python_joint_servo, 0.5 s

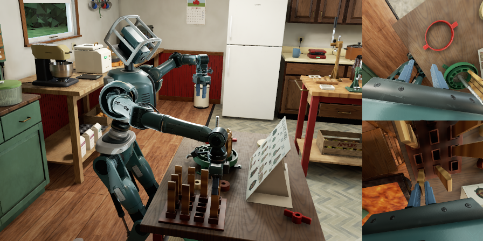R joints 100 55 -112 51 -77 82 -7, 539 -523 148, 1 0 -100, -2 100 -1, 12. L joints 127 68 -108 120 -70 98 -81, 360 289 282, 1 0 -100, 74 -68 1, 44. Torso joints 411. Base. Camera 616 -1592 799, -18 92 -34, 98 20 2
right.servo_j([1.739, 0.958, -1.959, 0.891, -1.341, 1.429, -0.122])
right.gripper.move(0.012)
left.servo_j([2.220, 1.189, -1.881, 2.101, -1.222, 1.703, -1.414])
left.gripper.move(0.044)
torso.move(0.411)
base.move(0.000, 0.000, 0.000)

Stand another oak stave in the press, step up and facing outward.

right.servo_j([1.771, 0.960, -1.954, 0.894, -1.348, 1.463, -0.120])
right.gripper.move(0.000)
left.servo_j([2.220, 1.191, -1.881, 2.102, -1.223, 1.703, -1.414])
